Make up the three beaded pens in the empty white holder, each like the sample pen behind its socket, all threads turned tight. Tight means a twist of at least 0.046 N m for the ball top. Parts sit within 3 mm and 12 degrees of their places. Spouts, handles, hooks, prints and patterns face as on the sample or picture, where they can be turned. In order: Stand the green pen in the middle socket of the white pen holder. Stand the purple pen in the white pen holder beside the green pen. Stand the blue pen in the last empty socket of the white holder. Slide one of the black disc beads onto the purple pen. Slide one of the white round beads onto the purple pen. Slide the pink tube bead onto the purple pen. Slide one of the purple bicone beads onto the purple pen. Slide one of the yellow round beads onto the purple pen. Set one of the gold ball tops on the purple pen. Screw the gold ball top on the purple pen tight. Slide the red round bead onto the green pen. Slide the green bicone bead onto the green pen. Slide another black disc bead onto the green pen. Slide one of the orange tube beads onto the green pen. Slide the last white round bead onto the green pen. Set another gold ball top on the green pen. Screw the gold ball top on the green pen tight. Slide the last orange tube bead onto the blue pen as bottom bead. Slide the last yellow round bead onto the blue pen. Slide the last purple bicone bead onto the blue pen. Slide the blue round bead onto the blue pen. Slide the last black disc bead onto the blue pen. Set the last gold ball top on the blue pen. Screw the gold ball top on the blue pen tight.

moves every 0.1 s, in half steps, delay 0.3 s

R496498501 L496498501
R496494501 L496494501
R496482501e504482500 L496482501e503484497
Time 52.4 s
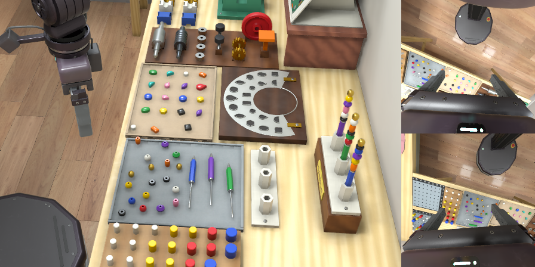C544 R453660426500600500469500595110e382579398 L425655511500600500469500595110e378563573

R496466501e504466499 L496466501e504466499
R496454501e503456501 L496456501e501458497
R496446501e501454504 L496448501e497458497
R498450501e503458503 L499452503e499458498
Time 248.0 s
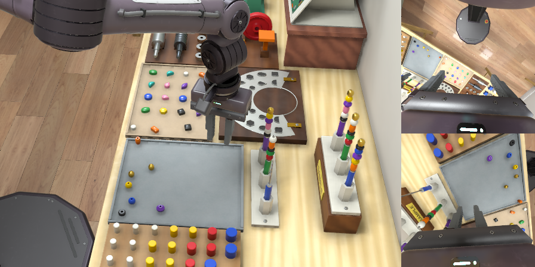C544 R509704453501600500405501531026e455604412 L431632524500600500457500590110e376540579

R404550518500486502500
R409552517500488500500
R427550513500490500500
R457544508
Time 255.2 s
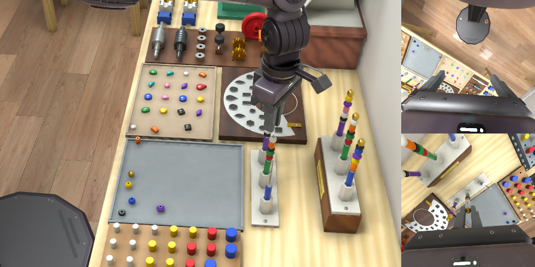C544 R540687448500600500441501419012e468600435 L431632524500600500457500590110e377539579

R500512498
R498512499
R496510501
R494510501
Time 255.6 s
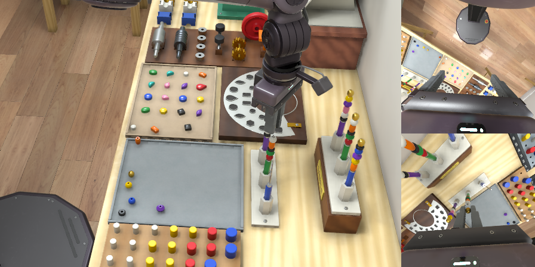C544 R541690448500600500441500419012e468601437 L431632524500600500457500590110e377539579

R494508501
R494506499
R494510499
hold
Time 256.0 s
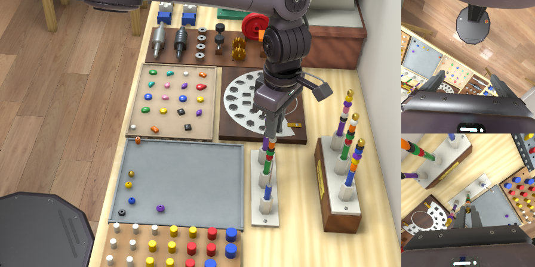C544 R541692448500600500441501419012e469603437 L431632524500600500457500590110e377539579

R496512499
hold
hold
hold
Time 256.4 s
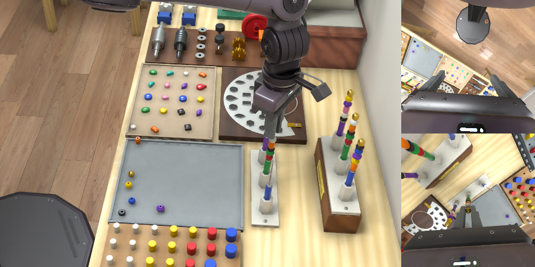C544 R541692448501600501441501419012e469603438 L431632524500600500457500590110e377539579

hold
R494506499
R494500499
R496494499
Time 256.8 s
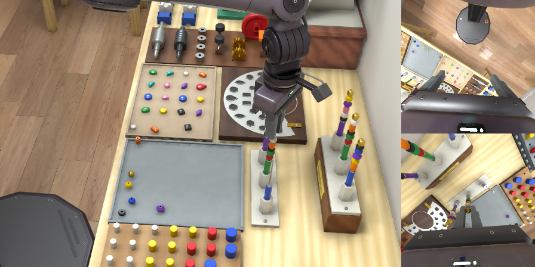C544 R541692448501600501441501419012e469603438 L431632524500600500457500590110e377539579

R496490501
hold
hold
hold
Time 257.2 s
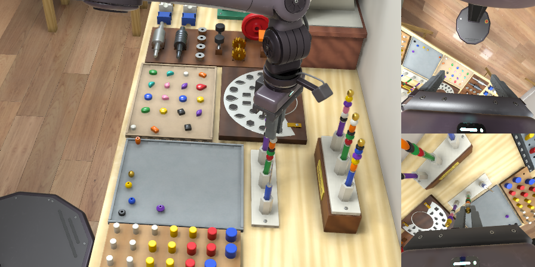C544 R542692447500600500441500419012e469603438 L431632524500600500457500590110e377539579

hold
R496500499
R496504499
R494506501
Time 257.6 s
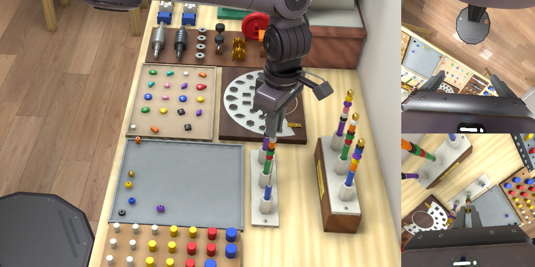C544 R541691448500600500441500419012e469602438 L431632524500600500457500590110e376539579

R494504501
R494504501
R494504501
R494502501
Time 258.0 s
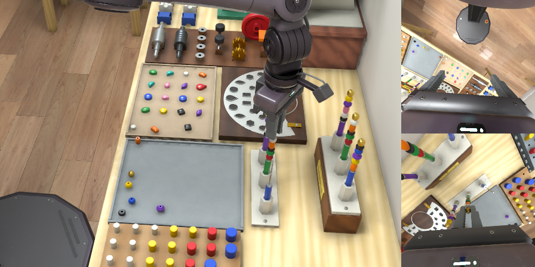C544 R541693448500600500441500419012e469603438 L431632524500600500457500590110e377539579

hold
hold
R496502501500542500500
R496502501500584500500
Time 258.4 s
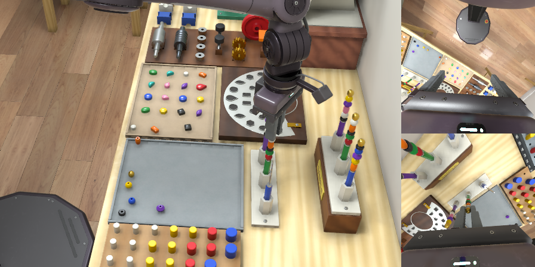C544 R541693448500600500441500419012e469603438 L431632524500600500457500590110e377539579

R494502501500596500500
R494502501500598500500
R494502501500598500500e502510510
R494502501500598500500
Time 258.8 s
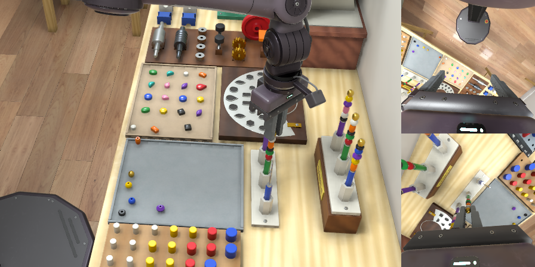C544 R541693448500600500414500449012e469606439 L431632524500600500457500590110e377539579

R496502501500600500500e504504509
R496502501502600500500 Le503502497
R494502501500598500500
R496502501500598500500e504506509
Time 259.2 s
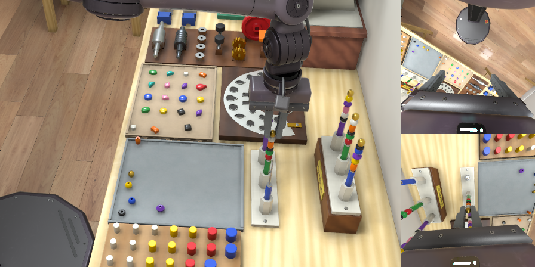C544 R541693448500600500405500531012e469606439 L431632524500600500457500590110e376540579

R494500501500598500500 Le505502497
R494500501500598500500
R494502501500598500500e504504507
R494500501500598500500 Le503502497
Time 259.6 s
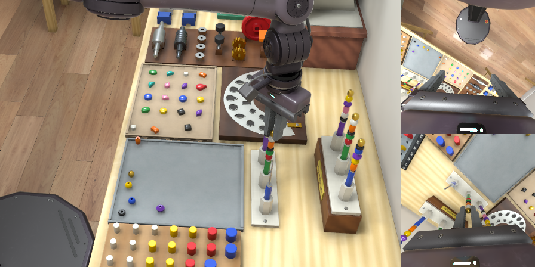C544 R541693448500600500444500583012e469607439 L431632524500600500457500590110e376540579

R494500499500598500500
R494500501500598500511e503502505
R492500502500598500500 Le505500497
R492500500500582500500
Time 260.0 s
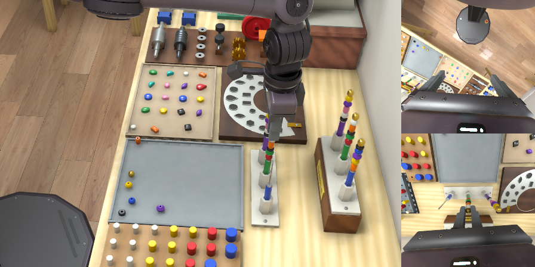C544 R541693448500600500525500597012e469607439 L431632524500600500457500590110e376540579

R496500501501510498500
R494500501502432500500
R494494501500398500500
R494494501500392498500
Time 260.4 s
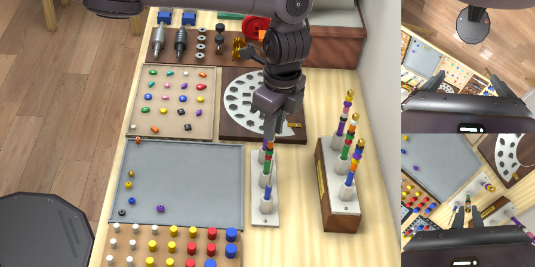C544 R541694448500600500566500575023e469606438 L431632524500600500457500590110e376539579

R494496501500392500500
R494496501500392500500
R497498503500392500500
R496498501500394500500
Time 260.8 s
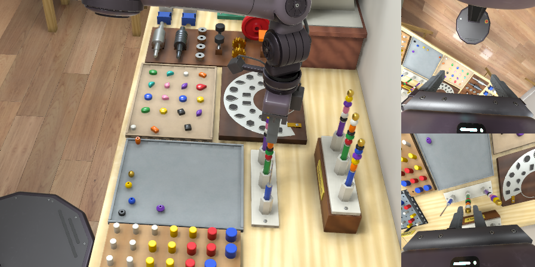C544 R541693448500600500491500600023e469604438 L431632524500600500457500590110e376539579

R494496501500394498500
R494496501500394498500e501502504
R494498499500394500500
R494498499500392500500e502508510
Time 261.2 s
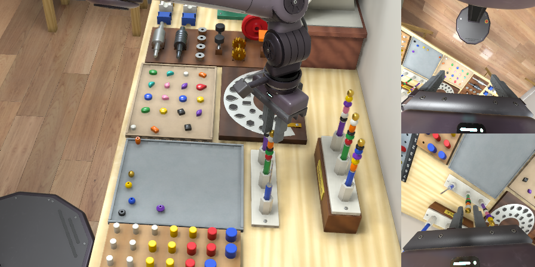C544 R541693448500600500421500561023e469601438 L431632524500600500457500590110e376539579

R496498501500392500500
R494498501500394500500e504506509
R497496503500392498500
R494498499500392498500e501508506
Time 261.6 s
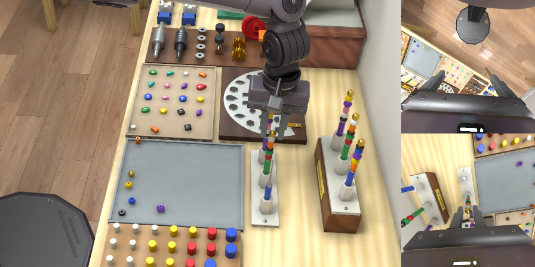C544 R541694447500600500401500483023e469601438 L431632524500600500457500590110e376540579

R494496501500392500500 Le505502497
R494498499500394500500
R496496501500392500500e505506511
R496496501500392500500
